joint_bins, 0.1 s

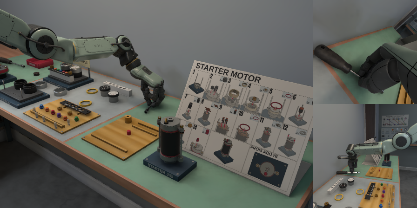R joints -52 49 34 -35 -70 74, 608 517 19, -1 0 -100, 97 -22 -1, 2, tips 19 45 149, 31 65 150, 8 66 149, -14 49 73. Torso joints 713. Base. Camera 764 -689 580, -10 90 -42, 99 11 -1

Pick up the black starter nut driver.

128 128 128 128 128 128 0 128 128 128 128 128 128 128 128 128 128 129 127 128 128 128 128
